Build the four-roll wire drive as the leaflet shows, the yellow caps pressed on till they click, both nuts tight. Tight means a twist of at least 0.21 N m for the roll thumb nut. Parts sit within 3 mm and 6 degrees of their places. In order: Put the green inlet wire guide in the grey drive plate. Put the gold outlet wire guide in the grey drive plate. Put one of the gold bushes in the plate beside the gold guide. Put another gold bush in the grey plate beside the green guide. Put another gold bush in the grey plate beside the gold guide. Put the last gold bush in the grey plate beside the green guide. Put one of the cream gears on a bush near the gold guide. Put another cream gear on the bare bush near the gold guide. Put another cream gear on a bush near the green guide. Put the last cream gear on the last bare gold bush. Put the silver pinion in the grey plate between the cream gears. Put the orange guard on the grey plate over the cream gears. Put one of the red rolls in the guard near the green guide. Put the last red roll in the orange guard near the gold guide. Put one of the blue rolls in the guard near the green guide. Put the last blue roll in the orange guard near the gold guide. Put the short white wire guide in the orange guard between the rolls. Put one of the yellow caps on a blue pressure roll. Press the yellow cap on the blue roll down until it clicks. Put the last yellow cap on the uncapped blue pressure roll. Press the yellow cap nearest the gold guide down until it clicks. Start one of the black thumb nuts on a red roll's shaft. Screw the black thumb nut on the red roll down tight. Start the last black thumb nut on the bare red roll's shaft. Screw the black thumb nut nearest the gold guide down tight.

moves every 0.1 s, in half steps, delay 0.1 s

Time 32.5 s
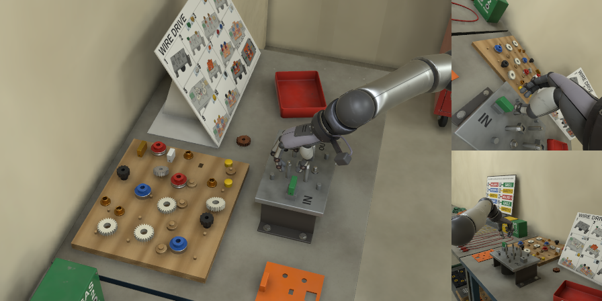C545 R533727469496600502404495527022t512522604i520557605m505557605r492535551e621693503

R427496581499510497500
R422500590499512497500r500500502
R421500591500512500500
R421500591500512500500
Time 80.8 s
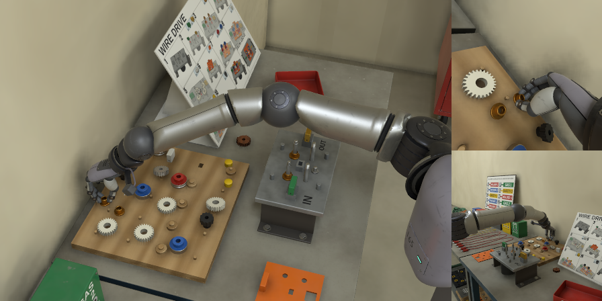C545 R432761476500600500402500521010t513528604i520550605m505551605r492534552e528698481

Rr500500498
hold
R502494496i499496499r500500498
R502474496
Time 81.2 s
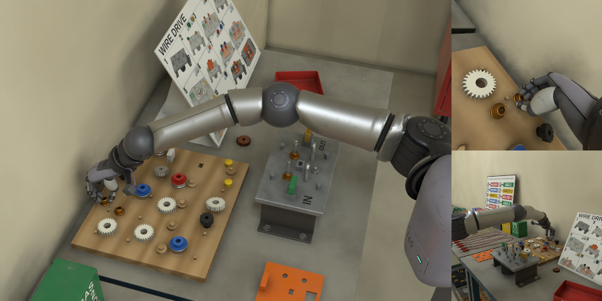C545 R432761476500600500402500521009t513528604i520550605m505551605r492534550e528698481

R505450498500498500500
R521426502500492500500t500505499m500499500r500501498e522460539
R542416507500484500500r500501499
R574426510500472500500
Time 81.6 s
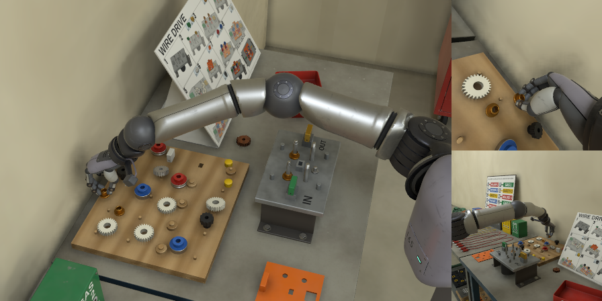C545 R434752476500600500402500518008t513529604i520551605m505548604r492534548e529694484

R602442514500460500500t501507498r500501499
R621458515500452500500t501508497m500498499
R628464515498448499500t501509497i499495498m500497499r500501499
R630468516498448499500i499494498
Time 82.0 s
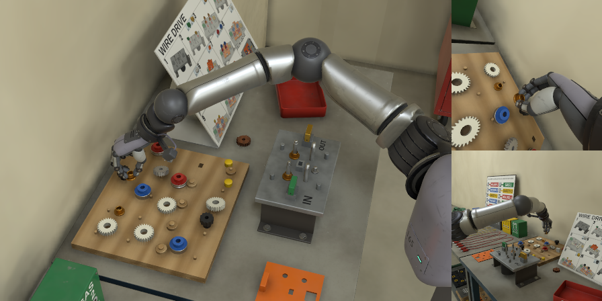C545 R451742479499600500400499495008t513529604i520550605m505549605r492535547e543685501

R628470515499446497500r500501500
R630470516501446498500
R630470516501446498500
R630470516500446500500
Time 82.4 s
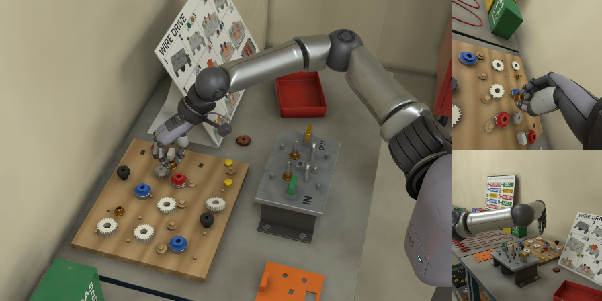C545 R474737482499600500407499463008t513529604i520550605m505548605r492536547e563691518

R630470516499446497500
R630472516499446497500
R629474517501446498500e573580508
R629476517501446498500
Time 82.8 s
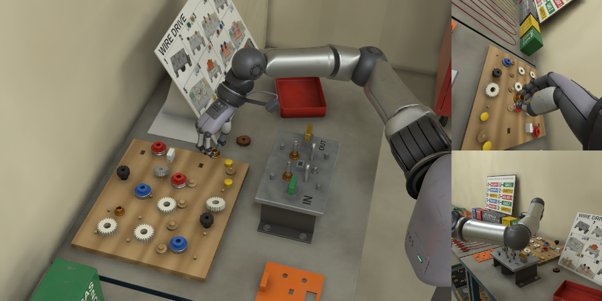C545 R497732485499600500424499435008t513529604i520550605m505548605r492536547e580707524

R629478517501446498500
R631482518499446497500
R631484518499446497500
R631488518502446496500
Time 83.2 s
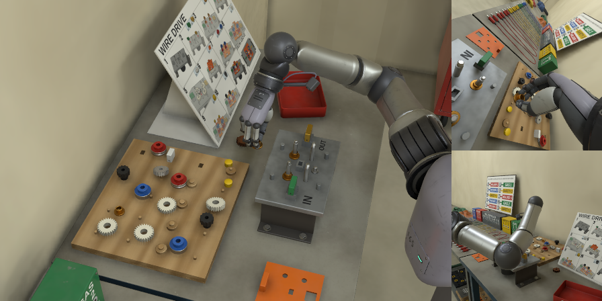C545 R517728488498600500445499417008t513529604i520550605m505548605r492536547e592720524

R627490517502446496500e555534487
R615492514502452496500e560514489
R598496512499458497500e559498491
R568504509499470497500e549494493
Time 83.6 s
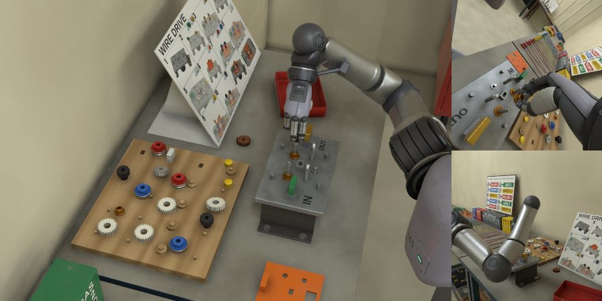C545 R542727492499600500476500403008t513529604i520550605m505548605r492536547e602727521

R541514504499482497500e538496493
R518514501
Rt501505499i499495499m500498500
hold
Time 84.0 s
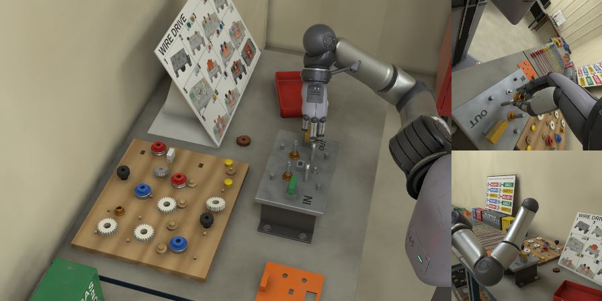C545 R549729493499600499487499401008t513529604i520550605m505548605r492536547e609727519

hold
Rt501506498
hold
hold
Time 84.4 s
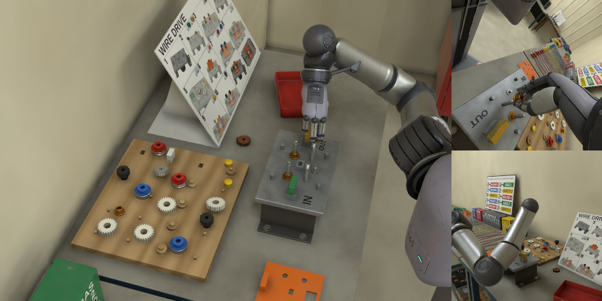C545 R549729493500600499487499401008t513528604i520550605m505548605r492536547e609727519

R498500499
R496500498
hold
hold
hold
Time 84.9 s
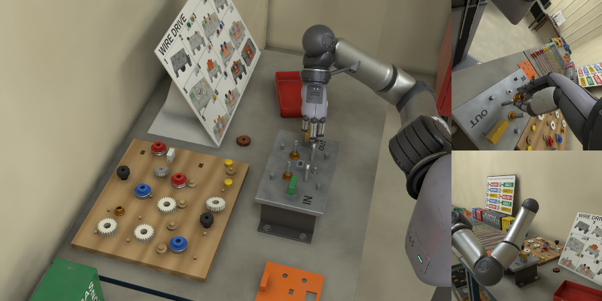C545 R549729493500600499487499401008t513528604i520550605m505548605r492536547e609726519

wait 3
R498502499499500502500
R500504500495500504500e513496498
R500504500493500505500e520494497
R500504500493500505500
R500506500493500505500e521496495
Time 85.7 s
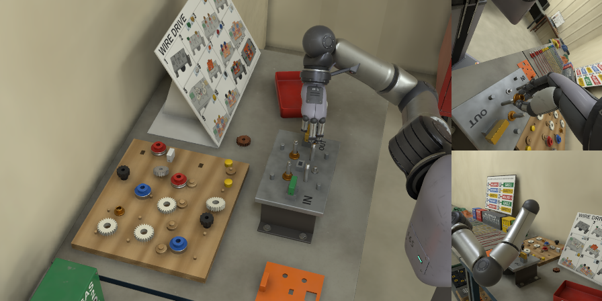C545 R549730493498600497487497401008t513528604i520550605m505548605r492536547e611726519

R500512500
R500518500496500503500e521492495
R499522497e521492495
R499520497
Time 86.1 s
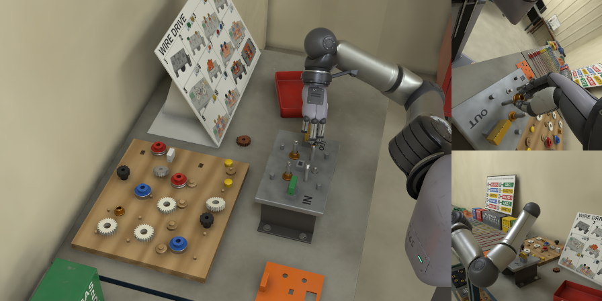C545 R549731493495600494487493401008t513528604i520550605m505548605r492536547e614725518

R499514497
R498508499
R498504499
R499502497
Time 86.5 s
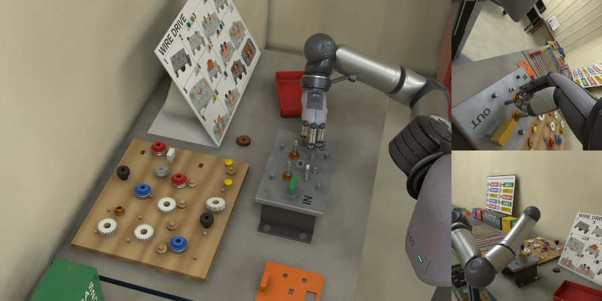C545 R549735493495600493487493401008t513528604i520550605m505548605r492536547e616725518

hold
hold
hold
R500512500
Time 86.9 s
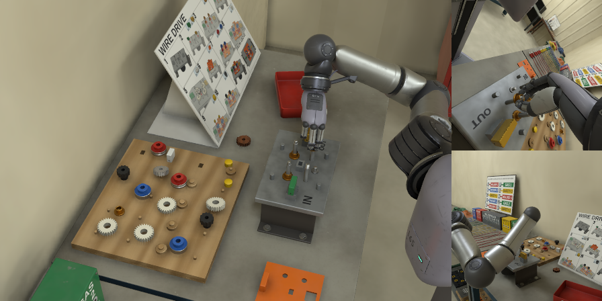C545 R549735493495600493487493401008t513528604i520550605m505548605r492536547e617725518

R500526500
R499540497
R499544497
R499536497
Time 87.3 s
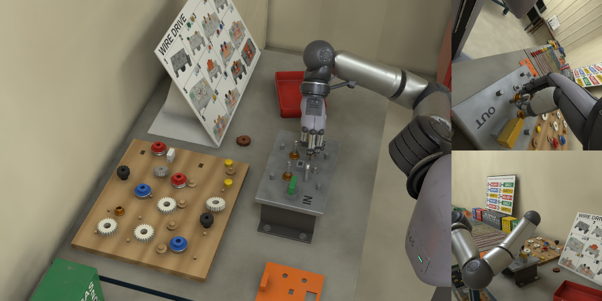C545 R549739493495600493487493401008t513528604i520550606m505548605r492536547e618726517

R499526497t501504499i500497499m500498499
Rt500501500i500499500m500499500
R499506497t500499500i500501500m500501500
Rt500498500i500502500m500503500
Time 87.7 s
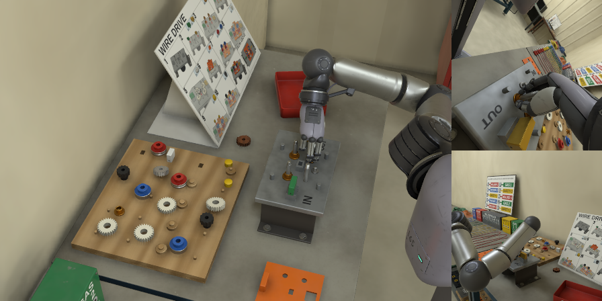C545 R549744493495600493487493401009t513527604i520551606m505548605r492536547e620727516

Rt500497500i500504500m500504500
hold
Rt500498500m500503501
Rm500503501
Rt500501500
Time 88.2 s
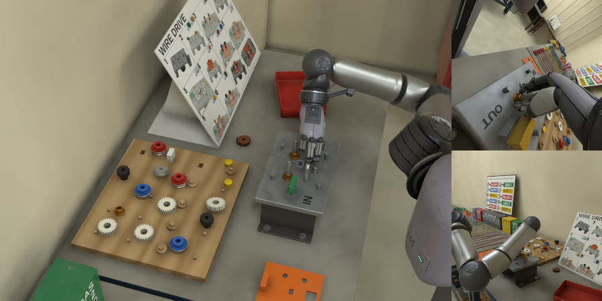C545 R549745493495600493487493401015t513525604i520554606m505551605r492536547e620727516

Rm500503501
Rm500503500r500499502
Rt500499500r500499503
Rt500499500r500499503
hold
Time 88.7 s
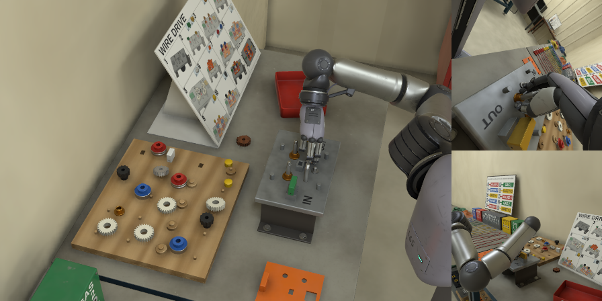C545 R549745493495600493487493401017t513525604i520555606m505555606r492536549e620727516

R500494500r500499502
R500476500r500499503
R499452497r500499504
R497426496
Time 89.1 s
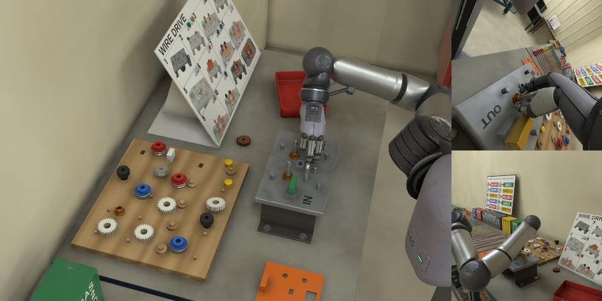C545 R549742494495600493487493401018t513525604i520555606m505555605r492534552e620726516

R493412496500502500500t500495501i500504500m500504500r500500502
R479424493501508498500r500500502
R458448489499516497500
R434476483499526497500t500498500
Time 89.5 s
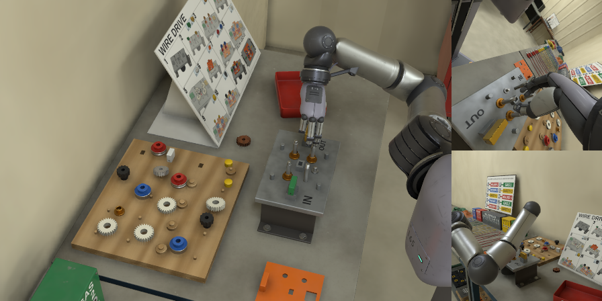C545 R547729493495600494484493401025t513521605i520558606m505559605r492534555e614723519

R414492479499534497500
R401504474499540497500
R394508473502544496500
R392512473502546496500
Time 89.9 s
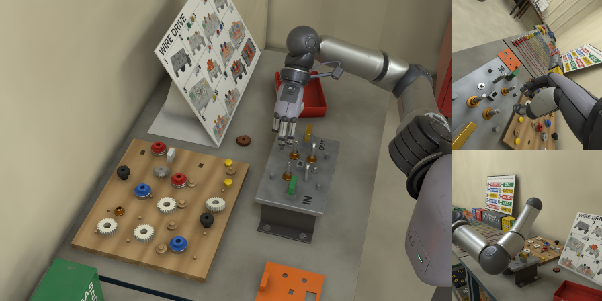C545 R534727490496600494468493406027t513520605i520559606m505559605r492534556e606717523

R390514472501546498500
R390516472501546498500
R390518472501544498500
R390520472501544498500
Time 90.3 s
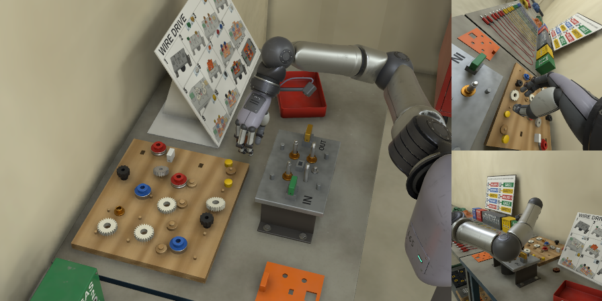C545 R512730485498600496440495420027t513520605i520559606m505559605r492534556e594711525

R390522472501546498500
R392524473503546499500
R392526473502546501500
R392528473502546501500
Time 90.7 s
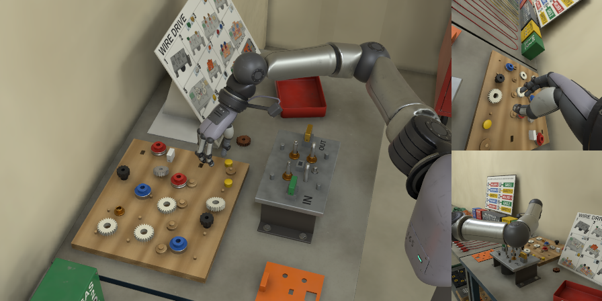C545 R493734481499600497420497440027t513520605i520559606m505559605r492534556e580704524

R390528472503546499500
R390528472503546499500
R390528472503544499500
R391530475503544499500
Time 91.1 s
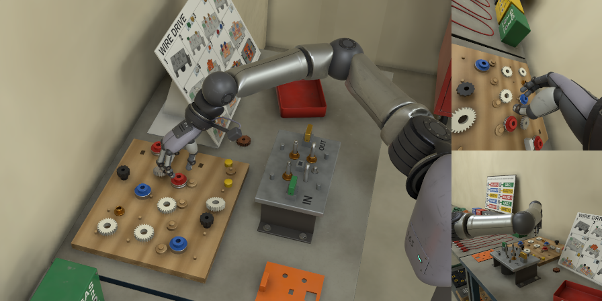C545 R476738476499600498408499461027t513520605i520559606m505559605r492534556e564698519

R392530476503546499500
R393530474502546501500e408492426
R395530475502544501500e411498416
R408536477504538502500e420506416
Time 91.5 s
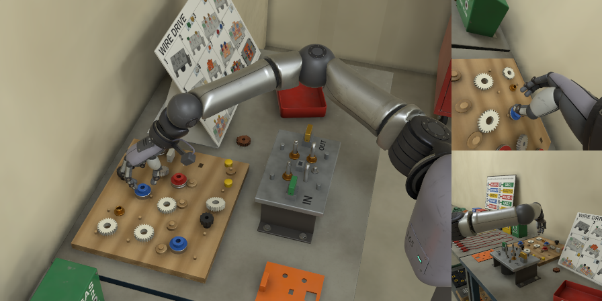C545 R454744472500600499400500490027t513520605i520559606m505559605r492534556e547694508

R424542482504532502500e434516424
R452548488504522502500
R478548495502512501500
R495534502
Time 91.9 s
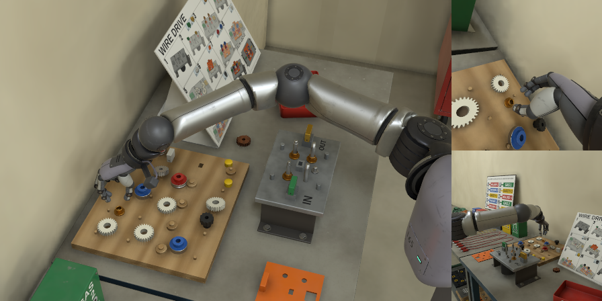C545 R442750468500600500400500507027t513520605i520559606m505559605r492534556e535696494

hold
hold
hold
hold
hold
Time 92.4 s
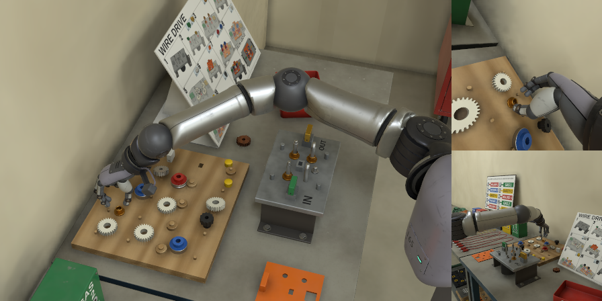C545 R441755469500600500400500509027t513520605i520559606m505559605r492534556e534697493

hold
R504496497
hold
hold
R503498499
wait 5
R502512501t500504499i500497499m500498499
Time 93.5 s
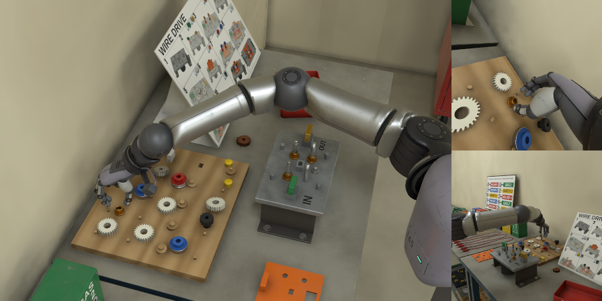C545 R441755469500600500400500509027t513520605i520559606m505559605r492534556e534697493

R502526501t501508499i500495499m500496499r500500498
R502532501t500503500i500498500m500499500r500499500
R503528499t500505499i500497500m500498500r500500499
R503516499t499498500i500501500r500500501
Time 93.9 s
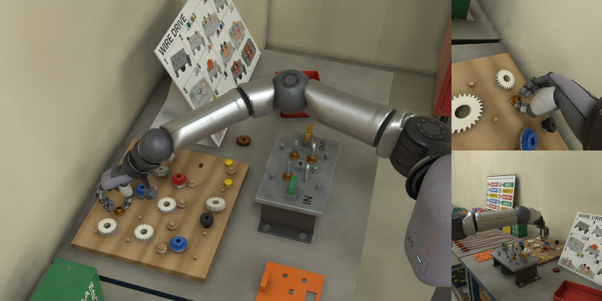C545 R441759469500600500400500509019t513525604i520555605m505557605r492534555e534699493

Rm500499500
Rt500497501
Rt500502500i500496500m500497500
Rt500504500m500496500
Rt500505500m500496500
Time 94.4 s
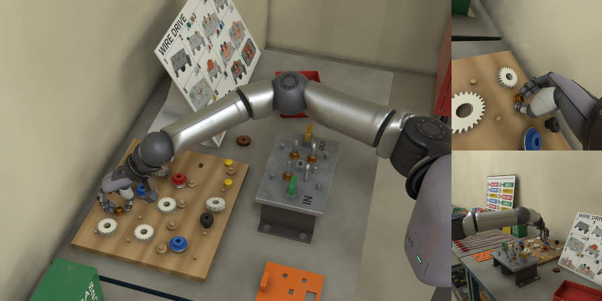C545 R441761469500600500400500509020t513523604i520555605m505556605r492534556e533699493

Ri500496500m500496500
Rt500503500m500496500
Rt500502499i500499499m500499499
Rt501507498i499498499m500497498r500500498
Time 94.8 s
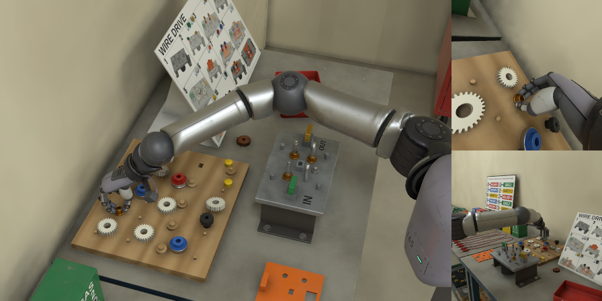C545 R441761469500600500400500509012t513527605i520551605m505552605r492534556e533699493

Rt501510496i499497498m500496497
Rt501507498i499497499m500497499r500500497
Rt500505499i499496499
Rt500504499r500500498
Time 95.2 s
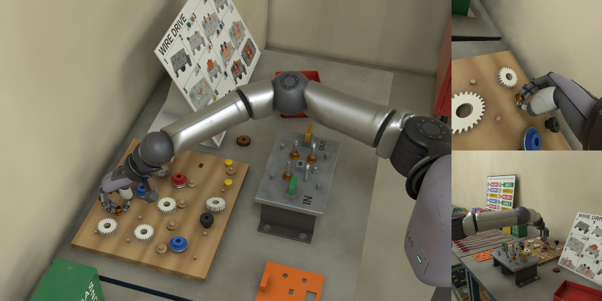C545 R441761469500600500400500509009t513529603i520551605m505550604r492534554e533699493

Rr500500498
Rt501506498r500500498
hold
R501496498t501507498i500496499m500497499r500500498
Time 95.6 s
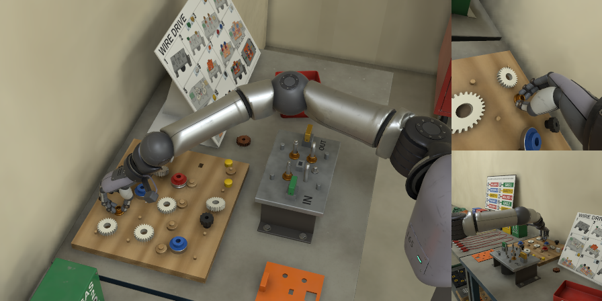C545 R441761469500600500400500509009t512529604i519550605m505550604r492534551e533699493

R503476499r500500498
R505452498500498500500
R521426500500492500500r500501498
R540416501500484500500t501507498i499495499m499496499
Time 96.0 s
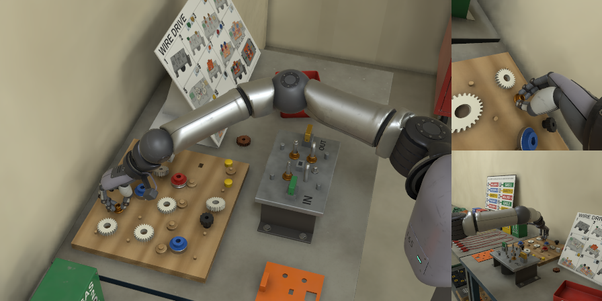C545 R441759469500600500400500509008t513529604i520550605m506550604r492534549e534698493

R572422505500470500500e558478570
R598438508500460500500t501508498r500501499e577492585
R616452508500452500500t501509497i499495498m500496498e591502588
R623458507500448500500t501510497i499494498r500501499e595514581
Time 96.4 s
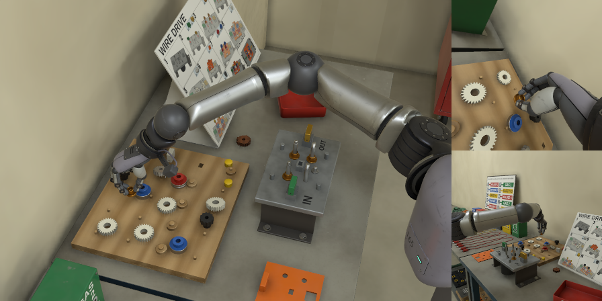C545 R452745470500600500400500494008t513529604i520550605m505549605r492535547e543693504

R626462507500446500500m500496498
R626464507499444497500
R626464507499444497500
R626464507499446497500
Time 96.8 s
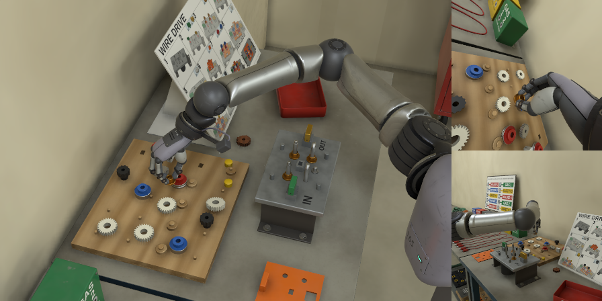C545 R473738472499600500407499463007t512529604i520550605m505549604r492536547e560696517

R628466508500446500500
R628468508501446498500
R628472508501444498500
R628474508499444497500
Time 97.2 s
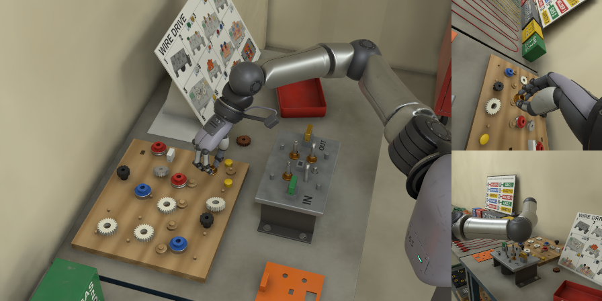C545 R496732473499600500424500435007t512529604i520550605m505549604r492536547e577702524

R628480508499444497500
R629482509499444497500
R629486509501444498500
R625488508501444498500
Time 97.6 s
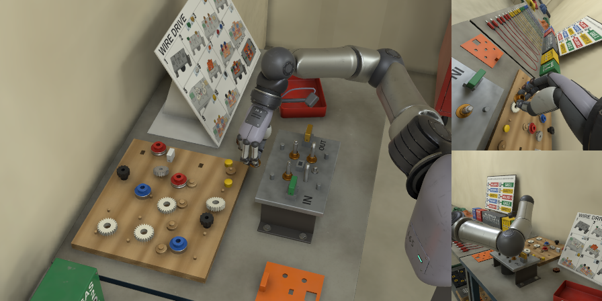C545 R518728475499600500450500413007t512530604i520550605m505549604r492536547e591710525

R612490508501450498500
R595496506499458497500
R566506504499470497500
R540514501499482497500
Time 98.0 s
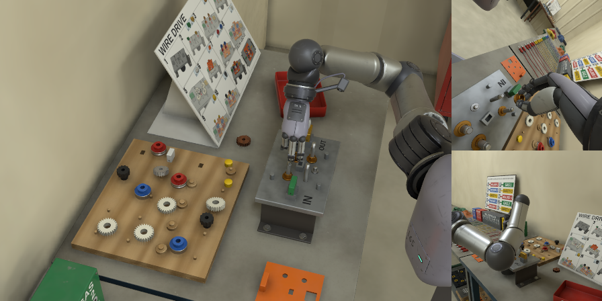C545 R539726477499600500479500402007t512530604i520550605m505549604r492536547e602717524

R516512500
R505508498501496498500
hold
hold
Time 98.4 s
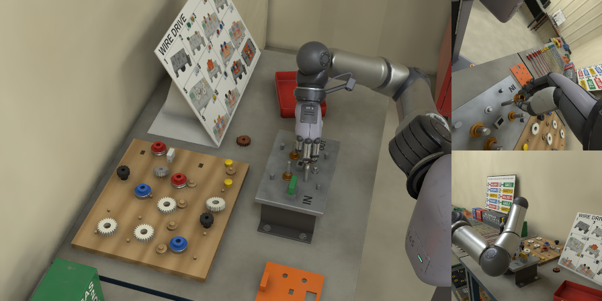C545 R544728477500600500487500401007t512530604i520550605m505549604r492536547e605719522

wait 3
R497500496
Rt502509498i498493498
R496500498
hold
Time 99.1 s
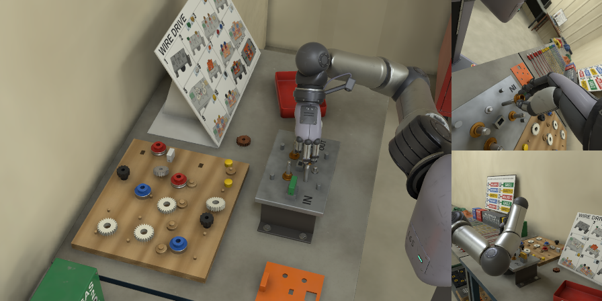C545 R544729477500600500487500401007t512529604i520550605m505549604r492536547e605719523

hold
hold
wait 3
R499502497499500497500
R499502497497500494500
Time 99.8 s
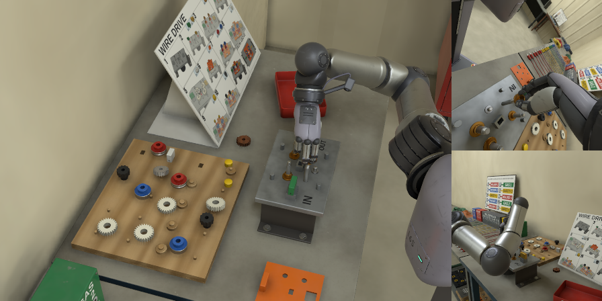C545 R544729477500600500487500401007t512529604i520549606m505549604r492536547e605719523

R498504499495500493500
R498504499495500493500
R498508499495500493500
R498510499497500494500
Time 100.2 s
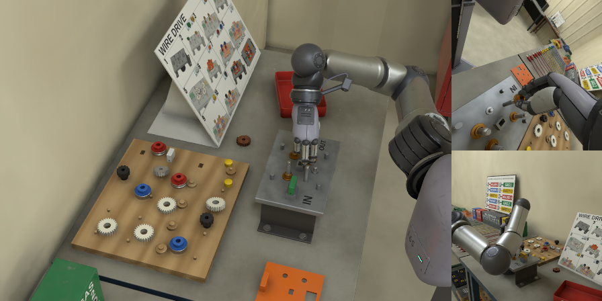C545 R544730477504600497487498401007t512529604i520549606m505549604r492536547e604719523

R499518497
R501522498
R501520498
R501514498
